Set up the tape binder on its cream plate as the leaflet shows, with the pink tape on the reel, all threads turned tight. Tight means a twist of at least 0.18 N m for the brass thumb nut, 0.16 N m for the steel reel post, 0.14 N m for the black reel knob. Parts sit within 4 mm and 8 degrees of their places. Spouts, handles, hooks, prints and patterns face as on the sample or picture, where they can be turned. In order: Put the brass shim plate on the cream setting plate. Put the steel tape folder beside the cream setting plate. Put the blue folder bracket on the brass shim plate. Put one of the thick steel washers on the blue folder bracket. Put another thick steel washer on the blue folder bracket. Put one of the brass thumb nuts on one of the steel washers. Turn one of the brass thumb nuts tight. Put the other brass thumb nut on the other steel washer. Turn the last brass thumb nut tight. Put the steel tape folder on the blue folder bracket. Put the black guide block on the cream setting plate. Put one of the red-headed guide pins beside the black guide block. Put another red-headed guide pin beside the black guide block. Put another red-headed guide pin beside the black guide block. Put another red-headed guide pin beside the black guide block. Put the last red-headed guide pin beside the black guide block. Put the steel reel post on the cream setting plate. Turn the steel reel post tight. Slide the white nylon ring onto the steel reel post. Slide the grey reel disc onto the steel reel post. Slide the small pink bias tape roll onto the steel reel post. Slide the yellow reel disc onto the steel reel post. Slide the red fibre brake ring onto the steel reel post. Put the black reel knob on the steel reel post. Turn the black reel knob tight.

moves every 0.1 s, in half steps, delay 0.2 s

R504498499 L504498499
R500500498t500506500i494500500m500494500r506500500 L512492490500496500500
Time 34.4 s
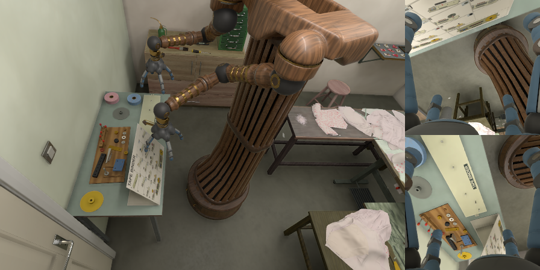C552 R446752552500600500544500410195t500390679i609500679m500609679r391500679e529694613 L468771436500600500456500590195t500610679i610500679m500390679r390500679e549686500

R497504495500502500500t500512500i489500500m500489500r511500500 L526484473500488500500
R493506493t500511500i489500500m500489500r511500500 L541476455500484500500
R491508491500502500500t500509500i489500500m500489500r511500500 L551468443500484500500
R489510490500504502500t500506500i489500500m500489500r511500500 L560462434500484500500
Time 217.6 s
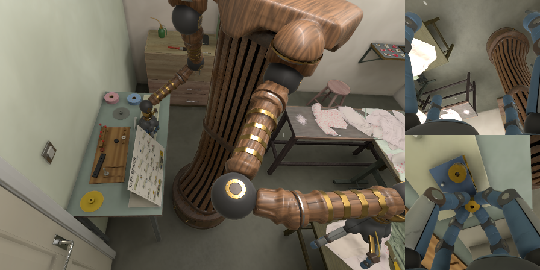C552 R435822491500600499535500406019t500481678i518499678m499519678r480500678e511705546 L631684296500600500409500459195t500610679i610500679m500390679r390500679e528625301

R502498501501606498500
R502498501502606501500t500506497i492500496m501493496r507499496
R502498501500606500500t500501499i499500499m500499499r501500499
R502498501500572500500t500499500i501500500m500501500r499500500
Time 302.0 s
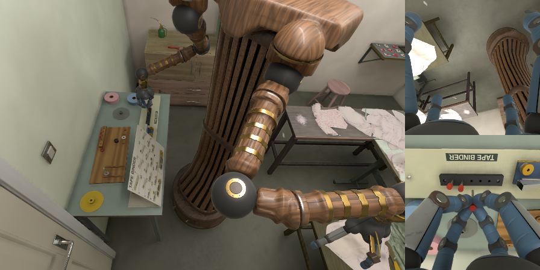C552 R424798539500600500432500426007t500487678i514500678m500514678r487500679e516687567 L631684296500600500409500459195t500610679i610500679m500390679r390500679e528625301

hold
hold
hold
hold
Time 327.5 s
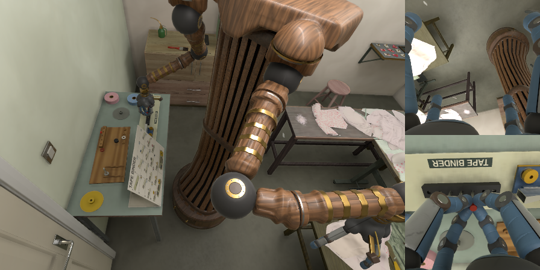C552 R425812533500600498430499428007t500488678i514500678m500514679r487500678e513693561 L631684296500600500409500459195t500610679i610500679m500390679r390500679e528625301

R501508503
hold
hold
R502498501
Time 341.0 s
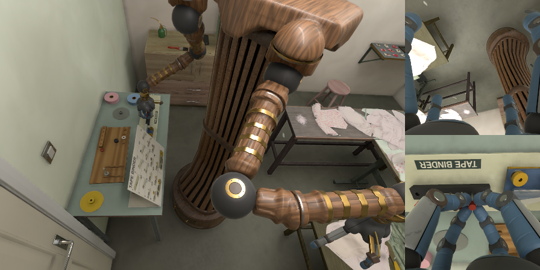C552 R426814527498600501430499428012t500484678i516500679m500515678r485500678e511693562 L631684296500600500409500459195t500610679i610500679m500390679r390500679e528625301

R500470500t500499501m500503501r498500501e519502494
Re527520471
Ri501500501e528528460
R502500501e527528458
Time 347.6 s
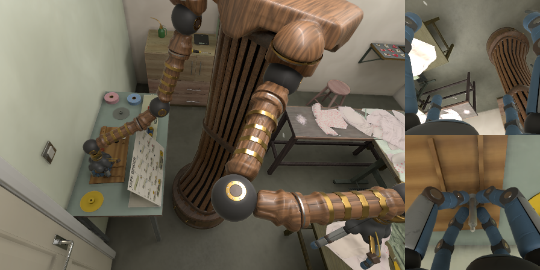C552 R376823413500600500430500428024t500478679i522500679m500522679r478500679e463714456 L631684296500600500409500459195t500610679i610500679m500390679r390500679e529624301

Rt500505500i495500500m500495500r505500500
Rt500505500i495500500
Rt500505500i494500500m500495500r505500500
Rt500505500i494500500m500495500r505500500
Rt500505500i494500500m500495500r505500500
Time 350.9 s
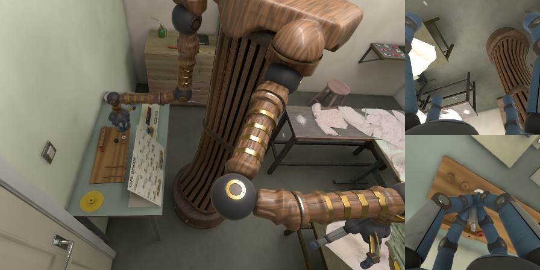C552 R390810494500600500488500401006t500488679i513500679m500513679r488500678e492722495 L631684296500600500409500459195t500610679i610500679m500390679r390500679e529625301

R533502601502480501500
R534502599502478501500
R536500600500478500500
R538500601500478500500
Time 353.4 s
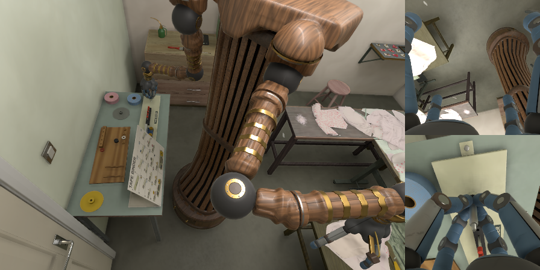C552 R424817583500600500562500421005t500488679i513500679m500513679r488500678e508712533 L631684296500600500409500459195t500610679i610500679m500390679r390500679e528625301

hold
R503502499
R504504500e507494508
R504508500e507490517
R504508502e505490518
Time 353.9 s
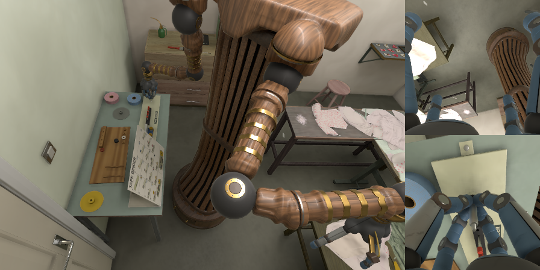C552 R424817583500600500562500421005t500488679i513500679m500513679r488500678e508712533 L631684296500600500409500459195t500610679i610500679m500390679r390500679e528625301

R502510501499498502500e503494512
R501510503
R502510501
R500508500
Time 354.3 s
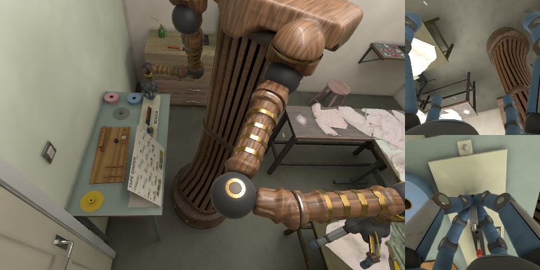C552 R425819583500600500562500422005t500488679i513500679m500513679r488500678e509710536 L631684296500600500409500459195t500610679i610500679m500390679r390500679e528625301

R502506501
R502502501
hold
hold
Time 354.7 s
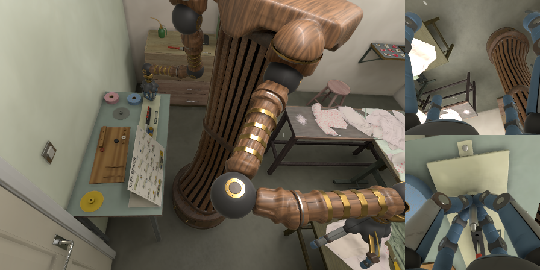C552 R425821583500600500563500422005t500488679i513500679m500513679r488500678e509710536 L631684296500600500409500459195t500610679i610500679m500390679r390500679e528625301

R501498503500546500500t501515491i477496486m503478486r521499487
R501498503500590500500t501514492i479496487m503480487r519499488e476528444
R502498501500604500500t501513493i480497488m503481489r517499490
R502498501500604500500t501512493i481497488m502482489r516499490e466526437
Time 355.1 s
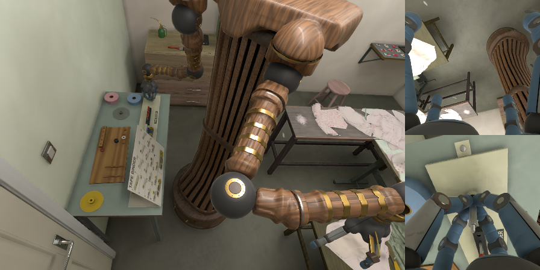C552 R425821583500600500559500419006t500488679i513500679m500513679r488500679e508712534 L631684296500600500409500459195t500610679i610500679m500390679r390500679e528625301

R502498501500604500500t501512493i481497489m502483490
R502498501500604500500i482498489m502484490r515498490
R502498501500604500500i482498490r515498491e467514457
R502498501500604500500t501511494i483498490m502484491
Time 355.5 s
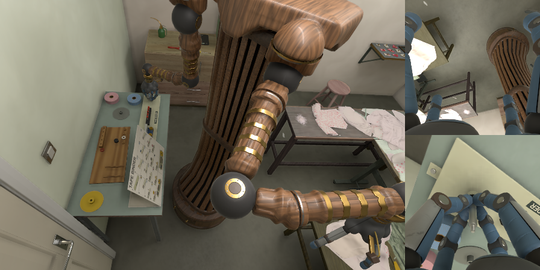C552 R425821583499600500483500401006t500487679i513499679m501513679r488500679e501717520 L631684296500600500409500459195t500610679i610500679m500390679r390500679e528624301

R502498501500602500500t501511494r514498492e476508473
R502498501498600499500t501511494m502485491
R502500501500600500500t501511494e483506485
R500500500501600498500t501511494
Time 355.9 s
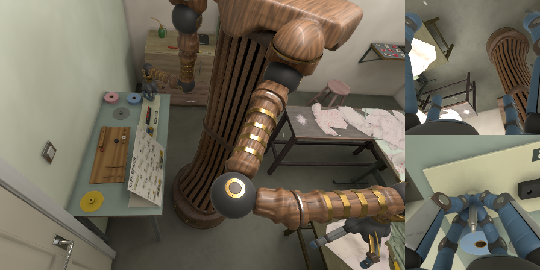C552 R425821583499600500412499452006t500488679i514499680m501513679r488500679e495720513 L631684296500600500409500459195t500610679i610500679m500390679r390500679e528624301

R500498500500598500500
R502500501500596500500e488502488
R502500501500594500500
R500498500500594500500
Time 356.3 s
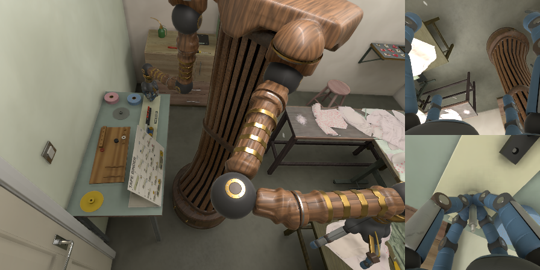C552 R425821583500600500403500526006t500487679i513499680m501513679r488500679e492720510 L631684296500600500409500459195t500610679i610500679m500390679r390500679e528625301

R499500502500594500500
R499500502500594500500
R499498502499596502500e492502489
R499500502499596502500
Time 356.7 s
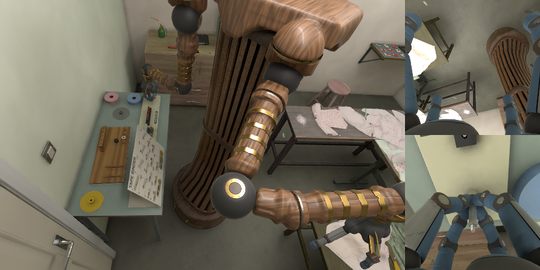C552 R425822583500600500445500584006t500487679i513499680m501513679r488500679e491721509 L631684296500600500409500459195t500610679i610500679m500390679r390500679e528625301

R499500502500594500500
R499498502500594500500t501511494i484499491m501485492r514497492
R499500502500594500500
R499500502500594500500
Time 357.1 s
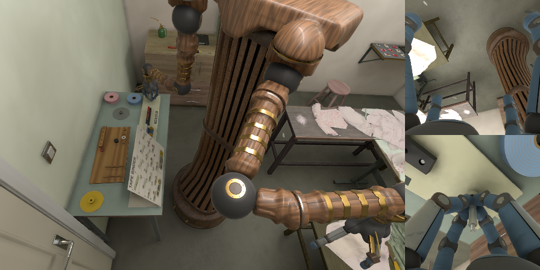C552 R425822583500600500515500599006t500487679i513499679m501513679r488500679e490721508 L631684296500600500409500459195t500610679i610500679m500390679r390500679e528625301

R501500503500596500500
R501500503500596500500
R501500503500594500500e491502491
R501500503500594500500
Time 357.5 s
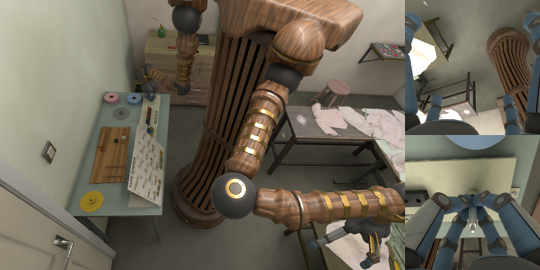C552 R425822583500600500577500563006t500487679i513499680m500513679r487500679e489721508 L631684296500600500409500459195t500610679i610500679m500390679r390500679e528625301

R499500502500596500500
R501500503500596500500t501507496i489499494m500490494r509498495
R501500503500594500500t500502499i497500499m500498499r502500499
R501500503500582500500t500499500i501500500m500501500r499500500
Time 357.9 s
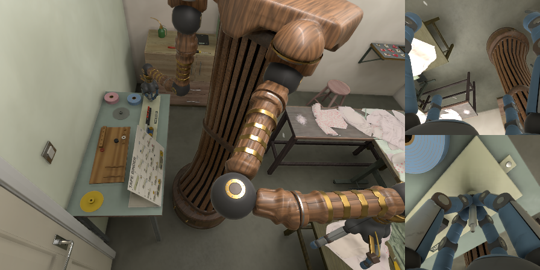C552 R425822583500600500600500495006t500487679i514499680m500513679r488500679e488721506 L631684296500600500409500459195t500610679i610500679m500390679r390500679e528625301

R501500503500514500500t500499500i501500500m500501500r499500500
R501502503500442500500t500498499i502500499m500502499r498499499
R501502503500410500500t500498499i502500499m500502499r498499499
R501500503500406500500t500493499i506500499m500507499r493500499e498500499
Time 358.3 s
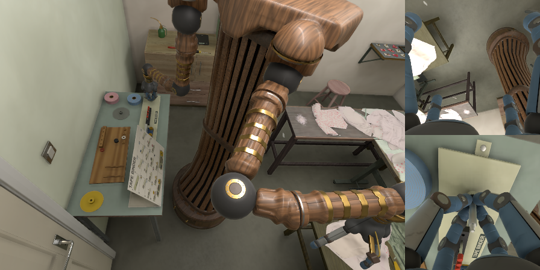C552 R425821583499600500587501451010t500486680i515499680m500515680r486500680e488721506 L631684296500600500409500459195t500610679i610500679m500390679r390500679e528625301

R502500501500406500500t500489500i511500500m500512500r487500500
R501500498500406500500t500489500i512500500m500512500r485501499
R502500501500406500500r491500500
R501500503500406500500m500503500
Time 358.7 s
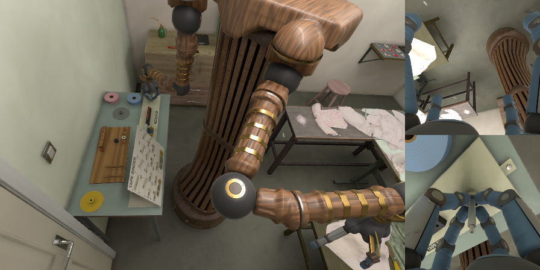C552 R425822583500600500600500510018t500481679i518499679m500518678r482500678e488721507 L631684296500600500409500459195t500610679i610500679m500390679r390500679e528625301

R501500503500406500500r500500501
R502500501500406500500r501500501e498500499
R502500501500406500500i500501500
R500500500500406500500
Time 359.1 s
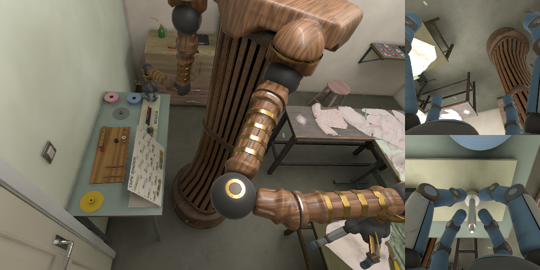C552 R425822583500600500568500574036t500472679i528499679m500528679r471500678e490721508 L631684296500600500409500459195t500610679i610500679m500390679r390500679e528625301

R501502503500406500500
R501504503500406500500
R501504503500406500500e502500505
R501502503500406500500
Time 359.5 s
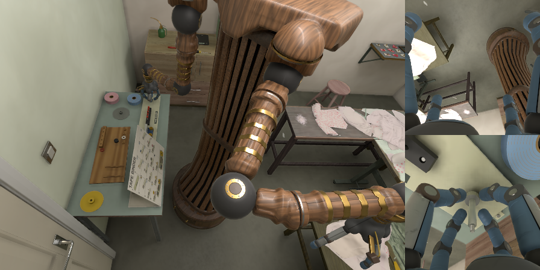C552 R425822583500600500492500600036t500472679i529500679m500528679r471500679e490721508 L631684296500600500409500459195t500610679i610500679m500390679r390500679e528625301

R500504500500406500500
R502504501500406500500
R502504501500406500500e505498509
R501504503500404500500
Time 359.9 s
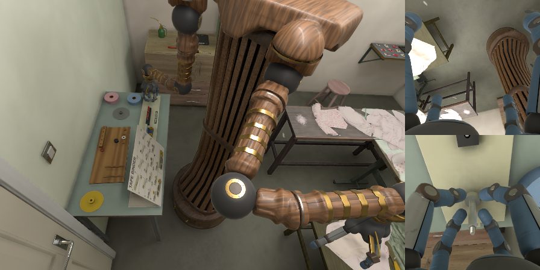C552 R425823583500600500428500569036t500472679i529500679m500528679r472500679e491721509 L631684296500600500409500459195t500610679i610500679m500390679r390500679e528625301

R501504503500402500500e507498512
R501504503500402500500
R500504500500402500500
R502504501500400500500e514496518
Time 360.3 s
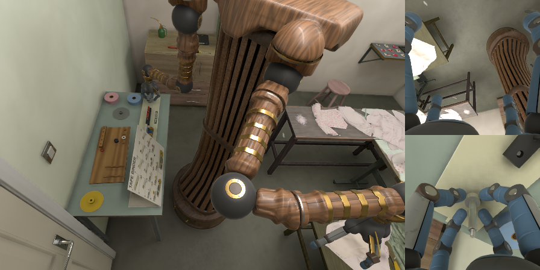C552 R425824583500600500401500512036t500472679i529500679m500528679r472500679e493720512 L631684296500600500409500459195t500610679i610500679m500390679r390500679e528625301

R504504502500398500500
R502504501500394500500
R501504503500392500500e526486539
R501504503500392500500
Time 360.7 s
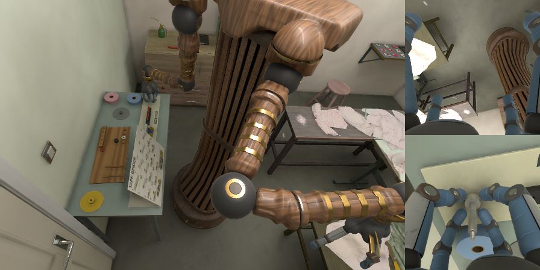C552 R425824583500600500421500439036t500472679i529500679m500528679r472500679e497719516 L631684296500600500409500459195t500610679i610500679m500390679r390500679e528625301

R499504502499392502500e527480551
R502502501497394501500
R502500501498394499500t500503500i497500500m500497500r504500500e525472559
R503498504500392500500t500505500i495500500m500496500r505500500
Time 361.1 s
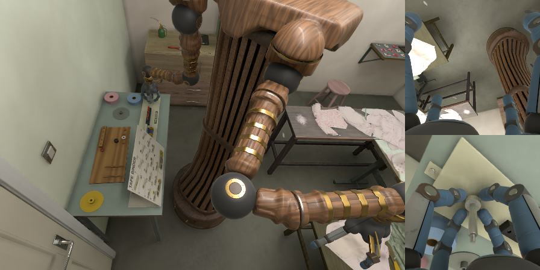C552 R425826583500600501502501400036t500472679i529500679m500528679r472500679e503715527 L631684296500600500409500459195t500610679i610500679m500390679r390500679e528625301

R501498503499402502500i495500500m500496500r506500500e517470557
R501498503497442501500t500505500i495500500m500495500r506500500
Rt500504500i495500500m500496500r505500500
R500500500i495500499m500495500r501500499
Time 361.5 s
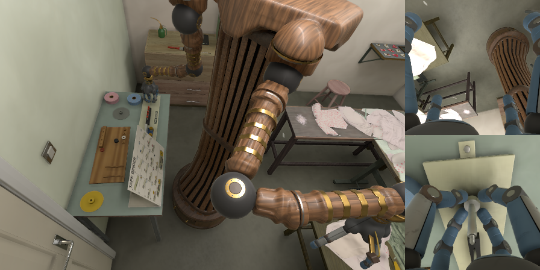C552 R425826583501600501573500432029t500476679i525500679m500525679r476500679e507709540 L631684296500600500409500459195t500610679i610500679m500390679r390500679e528625301

Rt500501499i496500498m500497498r505500497
R502500501499512502500t500504497i493500496m500493496r509500495
R502500501499550502500t500506496i491500494m500491494r511500494
R501500503500588500500i492500495r510500495e487530445
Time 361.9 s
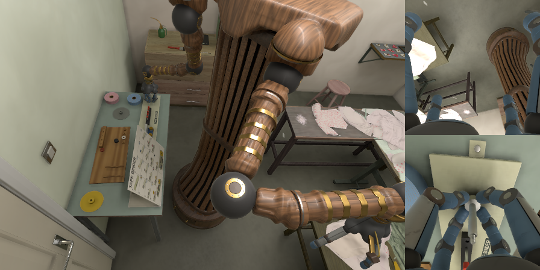C552 R425826583500600500578500438024t500479679i521500679m500522679r478500679e507708542 L631684296500600500409500459195t500610679i610500679m500390679r390500679e528625301

R501498503501606498500i491501495m498492495r510500495
R502498501501608498500t500506497i490501495m498490495r511499495e473530436
R502498501500608500500t500507496i488501494m498489494r513499494
R502498501500608500500t500508496m498488494r513498493
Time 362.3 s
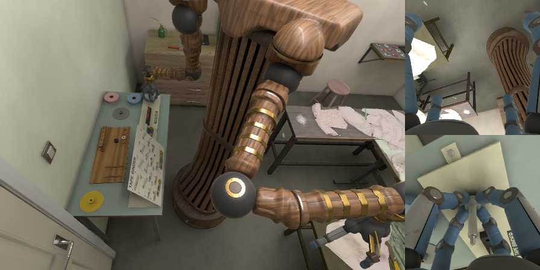C552 R425826583500600499542500409022t500480678i521500678m501521678r480501678e505713532 L631684297500600500409500459195t500610679i610500679m500390679r390500679e528625301

R501498503501608498500e469518449
R499498502501606498500
R500498500501604498500m497488494
R502498501501602498500
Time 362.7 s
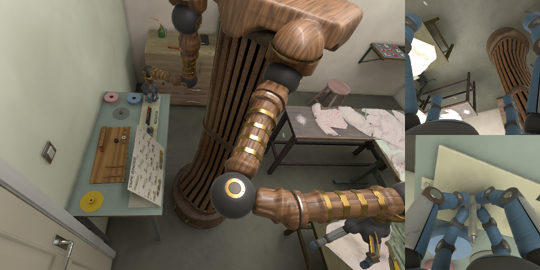C552 R425826583499600499451499413021t500480678i521500678m501521677r480500678e498718520 L631684296500600500409500459195t500610679i610500679m500390679r390500679e528625301

R501498503500600500500e479506474
R501498503500598500500
R499498502500598500500
R499498502500598500500
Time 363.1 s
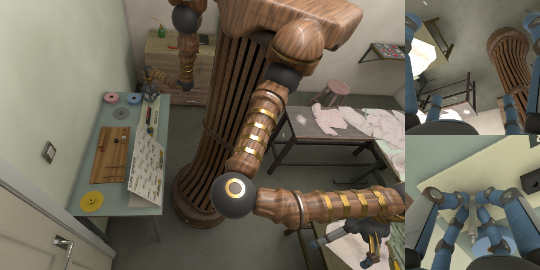C552 R425826583500600500404499473021t500480678i520500678m501521678r480500678e494720514 L631684296500600500409500459195t500610679i610500679m500390679r390500679e528625301

R501498503500598500500
R501498503500598500500
R501498503500596500500i488502494e488502488
R501498503500594500500
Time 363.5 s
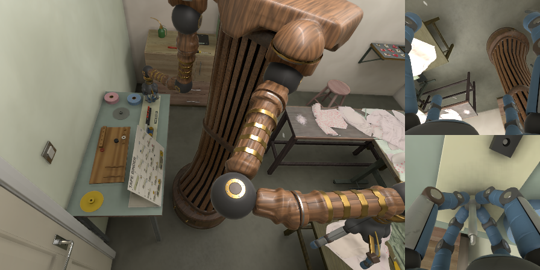C552 R425826583500600500412500547021t500480678i520500678m501520677r480500678e492720512 L631684296500600500409500459195t500610679i610500679m500390679r390500679e528625301

R501498503500594500500
R501498503500594500500
R501498503500592500500
R501498503500592500500
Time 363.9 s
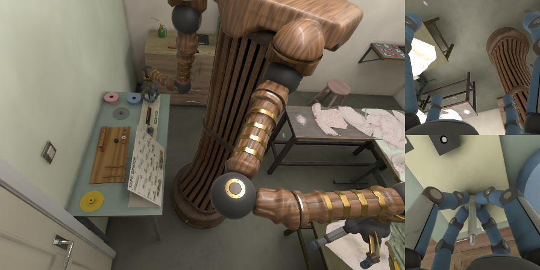C552 R425826583500600500466500594021t500480678i520500678m501520677r480500678e490720510 L631684296500600500409500459195t500610679i610500679m500390679r390500679e528625301

R501498503500594500500
R502498501500594500500e493502488
R502498501500594500500
R501498503500594500500
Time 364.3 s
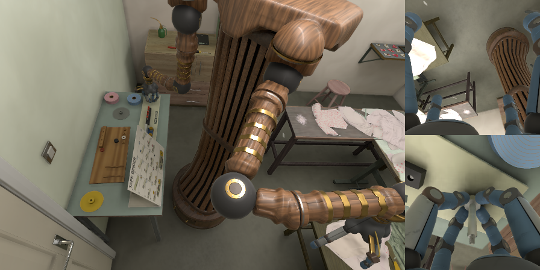C552 R425826583500600500527500596021t500480678i520500678m500520677r480500678e489720510 L631684296500600500409500459195t500610679i610500679m500390679r390500679e528625301

R501498503502592501500
R502498501502592501500
R502498501500594500500
R501498503500594500500i489502495m498489495r513498494
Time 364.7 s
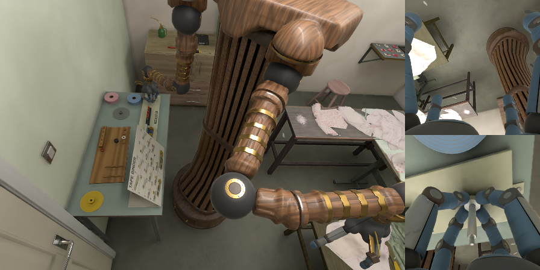C552 R425826583500600500584500554021t500480678i520500678m500520678r479500678e488721509 L631684296500600500409500459195t500610679i610500679m500390679r390500679e528625301

R501498503500592500500t500504498i495501497m499495497r506499497
R502498501500592500500t500499500i501500500m501500500r501500500e493502492
R502500501500564500500m500501500r499500500
R502500501500490500500t500498500i502500500m500501500r499500500
